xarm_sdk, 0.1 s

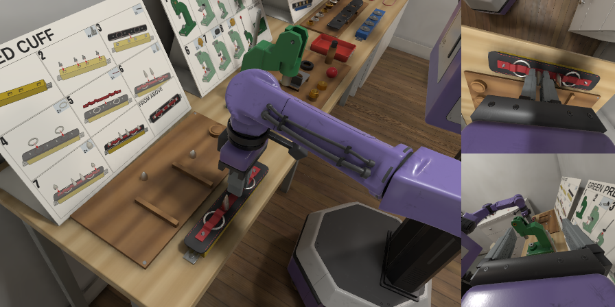R 563 -84 276, 2 100 -7, 98 -3 -22, 94. L 421 441 58, 0 0 -100, 9 100 0, 14. Camera 303 857 574, 23 -67 -71, -91 -41 10
right.set_servo_cartesian([563.1, -83.7, 275.7, -108.0, -76.9, 16.5])
right.set_gripper_position(850)
left.set_servo_cartesian([420.7, 441.2, 57.6, -180.0, 0.0, 175.1])
left.set_gripper_position(126)

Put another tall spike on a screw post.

right.set_servo_cartesian([562.9, -83.8, 275.9, -108.1, -76.9, 16.6])
left.set_servo_cartesian([420.8, 441.3, 53.4, -180.0, 0.1, 175.7])
left.set_gripper_position(0)
